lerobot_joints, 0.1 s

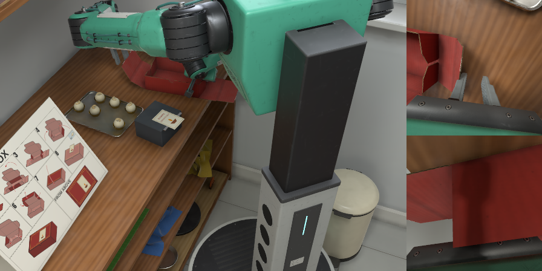R joints 56 1 -106 77 25 -94 129, 547 22 838, 53 -40 -75, 60 80 0, 1. L joints 68 30 -91 50 93 -72 -19, 706 301 884, -11 -15 -98, 57 80 -19, 30. Torso joints 806. Base. Camera -883 567 1999, 68 -25 -69, -35 -94 -1
{"right_j1.pos": 56.1, "right_j2.pos": 0.9, "right_j3.pos": -106.3, "right_j4.pos": 76.9, "right_j5.pos": 24.6, "right_j6.pos": -94.3, "right_j7.pos": 129.4, "right_grip.pos": 1, "left_j1.pos": 67.6, "left_j2.pos": 30.3, "left_j3.pos": -90.7, "left_j4.pos": 49.7, "left_j5.pos": 93.3, "left_j6.pos": -71.7, "left_j7.pos": -18.6, "left_grip.pos": 27, "t1.pos": 805.6, "forward.pos": 0.0, "left.pos": 0.0, "turn_left.pos": 0.0}

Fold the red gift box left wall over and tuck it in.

{"right_j1.pos": 55.5, "right_j2.pos": 0.3, "right_j3.pos": -107.3, "right_j4.pos": 75.3, "right_j5.pos": 23.4, "right_j6.pos": -94.2, "right_j7.pos": 130.2, "right_grip.pos": 0, "left_j1.pos": 66.8, "left_j2.pos": 31.3, "left_j3.pos": -88.2, "left_j4.pos": 53.6, "left_j5.pos": 96.9, "left_j6.pos": -74.8, "left_j7.pos": -17.3, "left_grip.pos": 27, "t1.pos": 804.7, "forward.pos": 0.1, "left.pos": 0.0, "turn_left.pos": 0.0}
